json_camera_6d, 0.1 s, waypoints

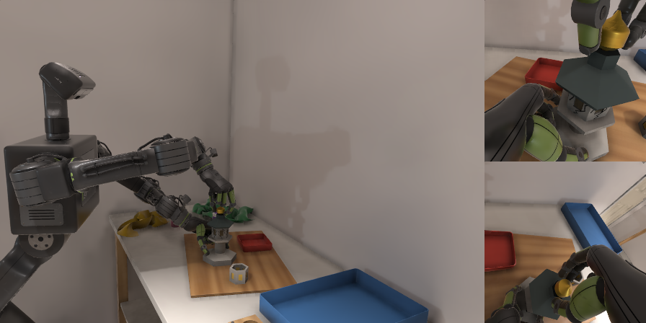R -71 160 1233, -5 98 21, 89 14 -43, 31, tips 15 24 124, 23 70 125, 6 70 125, -10 41 65, -22 40 58. L -90 300 1274, 43 83 -36, -75 11 -65, 47, tips 22 -5 125, 18 -90 125, 6 -44 68, -10 -41 60, -21 -41 55. Base. Camera 569, 3 -98 -18
{"right": {"position": [-0.071, 0.160, 1.233], "rotation": [0.451, -0.168, 0.876, 0.891, 0.141, -0.431], "gripper": 0.031, "thumb": [0.015, 0.024, 0.124], "index": [0.023, 0.070, 0.125], "middle": [0.006, 0.070, 0.125], "ring": [-0.010, 0.041, 0.065], "little": [-0.022, 0.040, 0.058]}, "left": {"position": [-0.090, 0.300, 1.274], "rotation": [0.497, -0.545, -0.675, -0.754, 0.113, -0.647], "gripper": 0.047, "thumb": [0.022, -0.005, 0.125], "index": [0.018, -0.090, 0.125], "middle": [0.006, -0.044, 0.068], "ring": [-0.010, -0.041, 0.060], "little": [-0.021, -0.041, 0.055]}, "base": [0.000, 0.000, 0.000]}

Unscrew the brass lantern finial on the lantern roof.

{"right": {"position": [-0.072, 0.161, 1.234], "rotation": [0.946, -0.017, 0.323, 0.319, 0.203, -0.926], "gripper": 0.020, "thumb": [0.015, 0.029, 0.124], "index": [0.023, 0.064, 0.125], "middle": [0.006, 0.066, 0.125], "ring": [-0.010, 0.040, 0.067], "little": [-0.021, 0.039, 0.060]}, "left": {"position": [-0.093, 0.309, 1.276], "rotation": [0.512, -0.531, -0.675, -0.754, 0.099, -0.649], "gripper": 0.032, "thumb": [0.015, -0.017, 0.125], "index": [0.016, -0.076, 0.125], "middle": [0.006, -0.044, 0.064], "ring": [-0.010, -0.041, 0.057], "little": [-0.021, -0.041, 0.052]}, "base": [0.000, 0.000, 0.000]}
